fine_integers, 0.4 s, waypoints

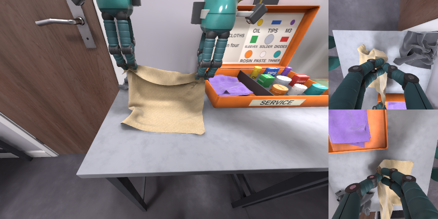R 465 -99 107, 1 0 -100, -100 1 -1, 0, tips 0 -10 145, 12 3 146, -12 2 146. L 467 85 133, 0 0 -100, 100 -1 0, 0, tips 0 6 145, 12 -6 146, -12 -3 146. Base. Head 0 42. Camera 192 0 227, 74 0 -67, 0 -100 0
46475,-9852,10710,-22112,22253,-76,0,0,-1014,14525,1151,304,14602,-1152,214,14589,46722,8498,13276,-22311,-22080,40,0,0,641,14533,1152,-587,14562,-1151,-292,14573,0,0,0,6,7336

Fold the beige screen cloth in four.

47758,-9870,9329,-22091,22232,-101,0,0,1117,13380,1151,-1213,13841,-1151,-1351,13764,48001,8509,11857,-22343,-22073,32,0,0,-1406,13357,1151,934,13856,-1152,1153,13807,-1,-7,0,-18,7344
